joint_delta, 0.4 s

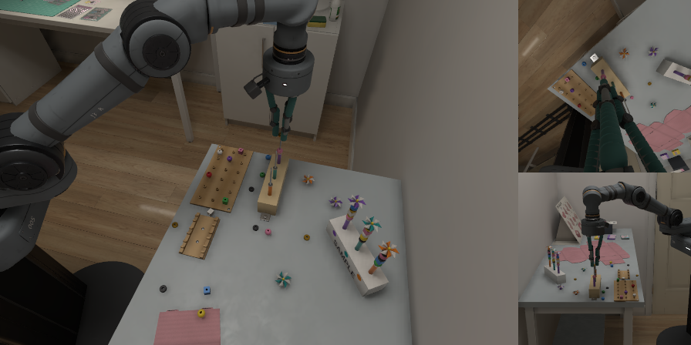R joints -5 -9 53 40 -32 104 -89, 687 137 160, 0 1 -100, 94 -34 0, 13. Torso joints 692. Base. Camera 536 -385 647, 12 63 -77, 99 -17 1

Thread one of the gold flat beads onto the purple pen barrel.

R519474501567542408546487
